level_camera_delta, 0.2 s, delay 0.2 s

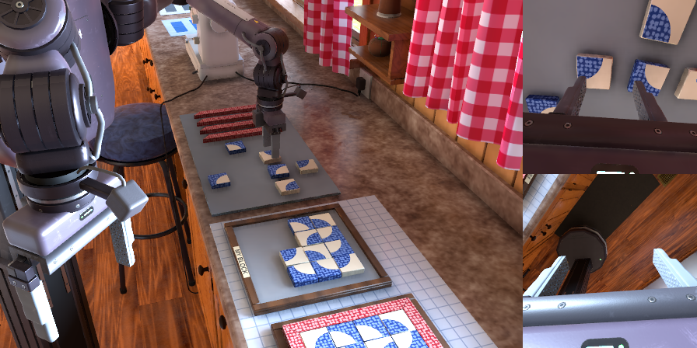R -192 401 419, 0 100 0, -44 0 -90, 110. L 12 704 1263, 1 100 -1, 31 -1 -95, 60. Base. Camera 762, -1 53 85, 100 2 0

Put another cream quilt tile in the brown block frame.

R501501500 L498509524501500501500 B500500500
